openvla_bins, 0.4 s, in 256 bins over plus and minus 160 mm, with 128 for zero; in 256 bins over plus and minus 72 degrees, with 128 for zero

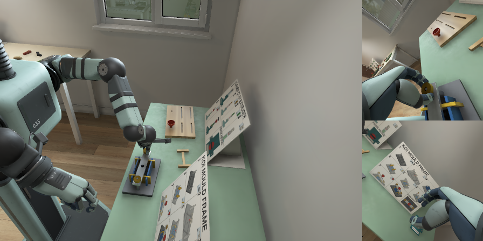R -230 190 498, -5 80 60, 99 10 -6, 34, tips 12 16 104, 20 63 105, 5 63 105, -8 34 55. L -156 134 984, -5 80 60, 33 58 -74, 23, tips 13 -21 104, 20 -57 106, 5 -57 105, -8 -34 52. Base. Camera 792, 6 -80 -60

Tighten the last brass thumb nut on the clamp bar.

128 128 128 128 128 128 109 128 128 128 128 128 128 128 128 128 128 128 128 128 127 129 125 180 167 24 128 127 129 128 128 128 128 129 128 128 128 126 128 128 128
